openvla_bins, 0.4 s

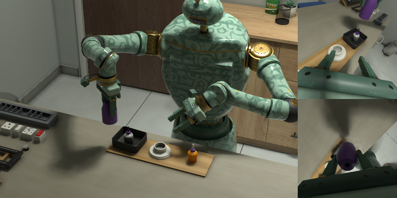R -148 39 1865, 1 84 54, -49 -46 74, 56. L 95 96 1893, -80 57 18, -19 -52 83, 70. Camera 1210, -1 -84 -54

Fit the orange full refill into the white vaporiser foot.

128 128 128 128 128 128 102 192 147 116 128 106 113 162
